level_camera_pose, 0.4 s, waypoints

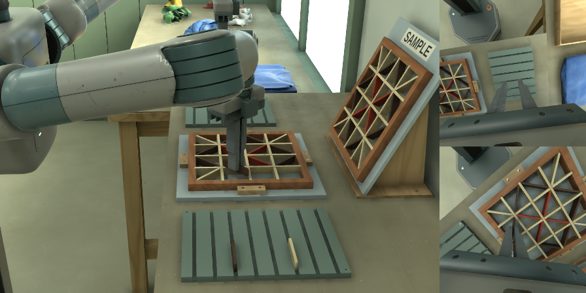R 38 559 1083, 0 100 0, 68 0 73, 5. L 9 446 1501, 0 100 0, -4 0 100, 30. Camera 602, 0 43 90, 100 0 0
R510640521500600500568500573005 L502612625500600500496500600030

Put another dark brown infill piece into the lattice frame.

R510642520500600500568500573000
